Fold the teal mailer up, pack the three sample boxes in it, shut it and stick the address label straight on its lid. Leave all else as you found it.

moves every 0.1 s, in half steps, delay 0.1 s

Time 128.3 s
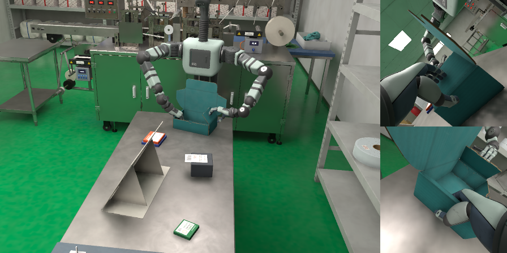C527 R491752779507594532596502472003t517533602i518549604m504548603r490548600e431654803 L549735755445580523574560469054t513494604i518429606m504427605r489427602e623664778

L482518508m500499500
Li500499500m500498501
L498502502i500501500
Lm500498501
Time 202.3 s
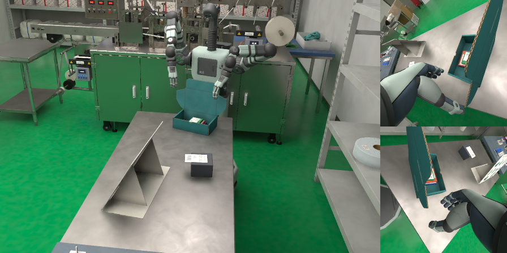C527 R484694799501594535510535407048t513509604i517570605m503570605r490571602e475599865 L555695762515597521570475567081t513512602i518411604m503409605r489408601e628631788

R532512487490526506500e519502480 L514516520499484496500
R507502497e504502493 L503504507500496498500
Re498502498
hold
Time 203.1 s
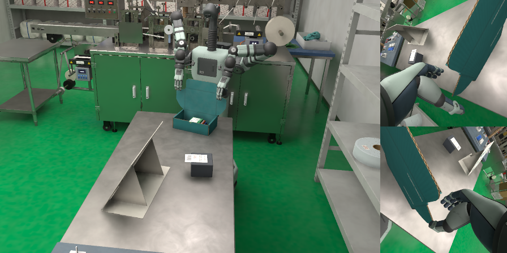C527 R492698795503596527487527405048t513509604i517570605m503570605r490571602e481599861 L558699767516596521558473577081t513512602i518411604m503409605r489408601e628630789

hold
hold
hold
R498516508t500502500i500499500m500499500r500499500e486504489 L501514504i500501501m500501501r500501501
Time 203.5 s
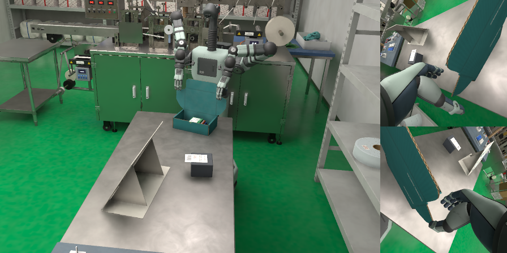C527 R492697795503596527487527405048t513509604i517570605m503570605r490571602e481599862 L558699768516596521558473577081t513512602i518411604m503409605r489408601e628630789

R497532514t500505500i500495500m500495500r500495500e470510477 L501528504t500497501i500505501m500505500r500505501
R496542516t500505500e462516471 L503536505m500505500
R497542514t500505500i500495500m500495500r500495500e466518470 L503538507t500497501i500503500m500505500r500505500
R500542516t500504500i500495500m500495500r500495500e478516470 L506540512t500498501i500505500m500506500r500505500
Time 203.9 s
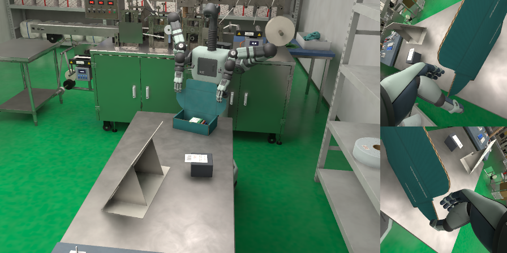C527 R492704797503596527487527405040t513513605i517565605m503565605r490566602e476601858 L559705768516596521558473577081t513509603i518416605m503413605r489413602e628631787

R501536515t500504500i500495500m500495500r500495500 L508536512t500495501i500506500m500506500r500505500
R502522511t500504500i500495500m500495500r500495500 L504522509t500492501i500506500m500506500r500505500
Rt500504500i500495500m500495500r500495500 L501508504i500505500m500506500r500505500
Rt500504500i500495500m500495500r500495500 Lt500494500i500506500m500506500r500505500
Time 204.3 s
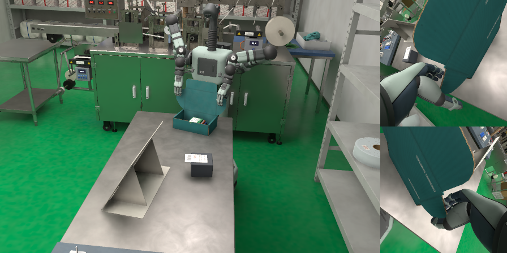C527 R492710799503596527487527405029t513518605i517559605m503559605r490560602e473603853 L560711770516596521558473577069t513503604i518423605m503421605r490419602e628634785

Rt500504500i500495500m500495500r500495500 Lt500495500i500506500m500506500r500505500
Rt500504500i500495500m500495500r500495500 Lt500495500i500506500m500505500r500505500
Rt499505500i500495500m500495500r500495500 Lt500495500i500506500m500505500r500505500
Rt499505500i500495500m500495500r500495500 Lt500495500i500505500m500505500r500505500
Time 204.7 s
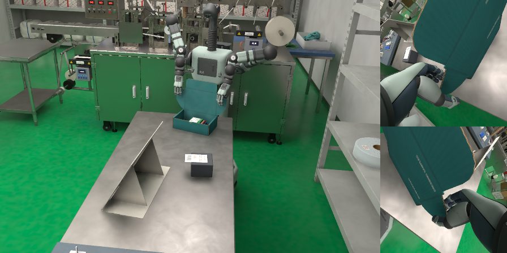C527 R492710800503596527487527405018t513522605i517553605m503553605r490554602e473603853 L560711770516596521558473577055t513497604i517430605m503428605r490426602e628634785

Rt500505500i500494500m500495500r500495500 Lt500495500i500505500m500505500r500505500
Rt500505500i500494500m500495500r500495500 Lt500495500i500505500m500505500r500505500
Rt500505500i500494500m500495500r500495500 Lt500495500i500505500m500505500r500505500
Rt500505500i500499500m500495500r500495500 Lt500495500i500505500m500504500r500505500
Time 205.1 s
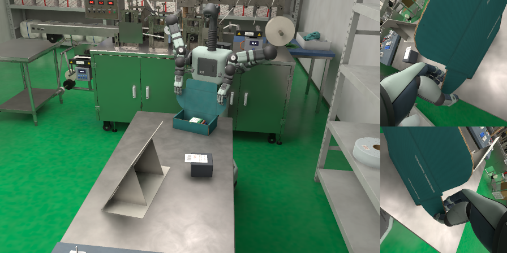C527 R492710799503596527487527405006t513528605i517547606m503547605r490548602e473603853 L560711769516596521558473577043t513491604i517436605m503434605r490432602e628634785

Rt500505500i500501499m500496500r500495500 Lt500495500i500505500m500504500r500505500
Rt500506498i500494498m500499499r500494500 Lt500496500i500505500m500504500r500505500
Rt502516493i499486495m500496497r500495500 Lt500496500i500505500m500504500r500505500
Rt503525487i499480492m501493495 Lt500496500i500505500m500504500r500505500
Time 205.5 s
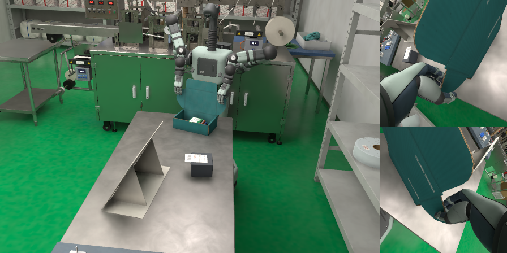C527 R492710799503596527487527405001t513532605i518546606m503543605r490541603e473603853 L560711770516596521558473577032t513485604i517443605m504439605r490438602e628634785

Rt503527485i499480490m501492495 Lt500495500i500505500m500504500r500505500
Rt503527486i499479490m500493496r500499500 Lt500495500i500505500m500504500r500505500
Lt499495500i500505500m500504500r500505500
Lt499495500i500505500m500504500r500505500
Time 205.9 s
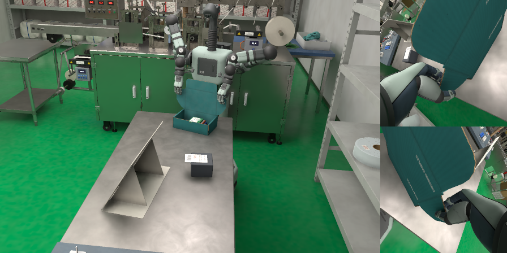C527 R492710799503596527487527405000t514533604i518545606m503542604r490539603e473603853 L560711769516596521558473577021t513480605i517449605m504444605r490444602e628634785

Ri498480490m502494497r500499499 Lt500495500i500505500m500504500r500505500
Lt500495500i500506500m500504500r500505500
Rr501495497 Lt500495500i500506500m500504500r500505500
Lt500495500i500504500m500504500r500505500
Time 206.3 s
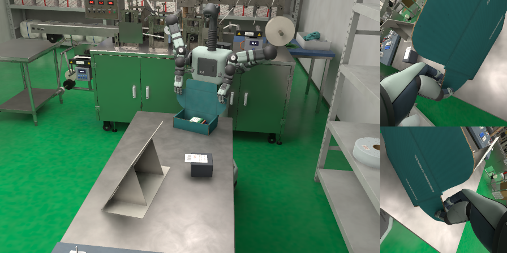C527 R492710799503596527487527405000t514533604i518544606m505542604r490539602e473603853 L560711769516596521558473577010t513474605i517454606m504449605r490451602e628634785

Lt500495500i500500499m500504500r500505500
Rt501528485m499494497r500498499 Lt500495500i500499499m500504500r500505500
Lt500500499i500499499m500504500
Lt500500499i500499499m500505500
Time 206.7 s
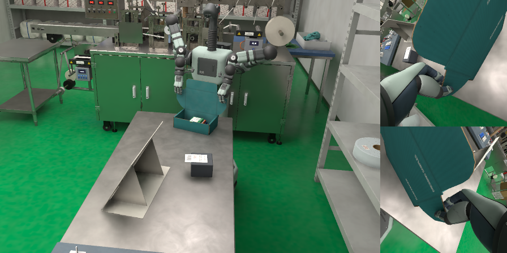C527 R492710799503596527487527404000t514533604i518544606m504542604r490538602e473603853 L560711769516596521558473577003t513471605i517456606m504454605r490457603e628634785

Lt500491497i500508497m500500499r500503500
Rr501497499 Lt502479493i499513495m500502498r500504500
Lt503469486i498518492m500505497
Lt504468484i498519491m500506497
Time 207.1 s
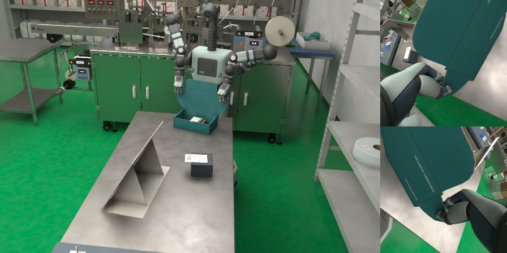C527 R492710799503596527487527405000t514533604i518544606m503541604r489538602e473603853 L560711769516596521558473577000t513470604i517458605m504457604r490460603e628634785

Li498520490
Rt501527485m500507502r498509503 Lm501502498
Rm500506500r499508502
Rm500506500r500509502 Lt503471485i497521489r501505497
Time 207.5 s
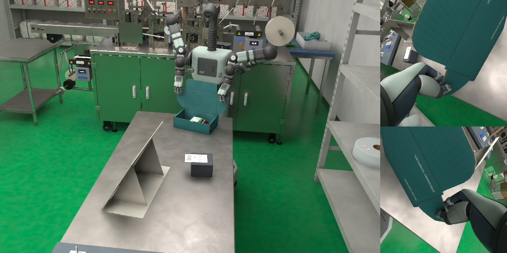C527 R492710799503596527487527405000t513534604i518545606m503544605r488542603e473603853 L560711769516596521558473577000t513468604i518457606m504459603r490461603e628634785

Rt502525486i498478489m500506499r500509502
Rt502525487m500508501r499510502
Rm500509502r498510501
Rm500510502r498509501
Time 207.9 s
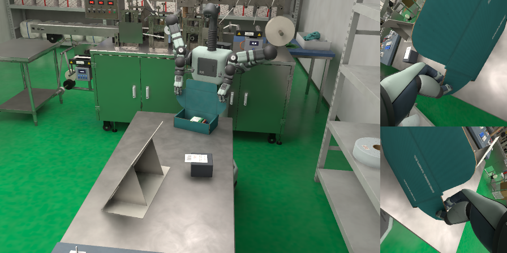C527 R492710799503596527487527405002t513535603i517545606m503553605r488553606e473603853 L560711769516596521558473577000t514468604i518457606m504459602r489462602e628634785

Rm500510502r498509500
hold
hold
hold
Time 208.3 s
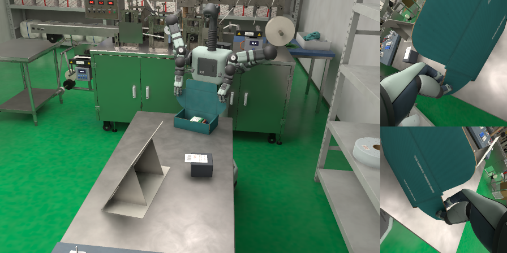C527 R492710799503596527487527405007t512535603i517546606m503564607r486563606e473603853 L560711769516596521558473577000t514468604i519457606m504459602r489462602e628634785

hold
hold
R500500502
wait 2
R498500498492480500500 L496498499495520505500
R497500493486460499500 L493498496490540510500
R498500491482452498500 L493498494489548514500
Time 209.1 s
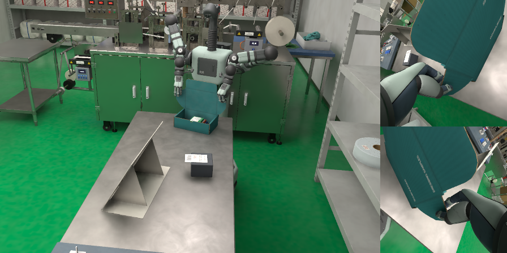C527 R491711799501597523496523403007t512535603i517545606m503564607r486564606e472604853 L559711769516597517566477572000t514468604i519457606m504459602r490462602e629635786

R498500491480452497500 L491498494488548516500
R500500492478454497500 L491500494488548518500t501471485i496523488r501502499
R502500492477454495500 L491500496487546520500
R501500494477454491500 L490498498491546523500
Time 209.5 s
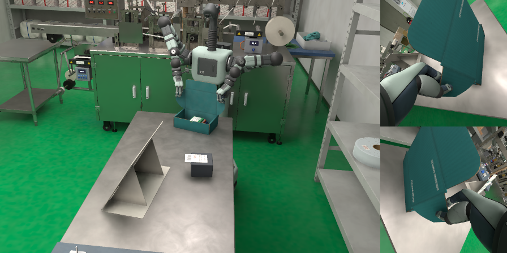C527 R491711796497600508529508405007t512535603i517546606m503564607r486564606e461607856 L558711767508600504588491547000t514468604i518457606m504459602r490464601e639645789

R502500492478454489500 L490498498493546523500m499502500r500501500
R500500492478454489500 L489498495494548525500
R500500492480454487500 L489498495495546523500
R502500492483454486500 L490498498497546524500
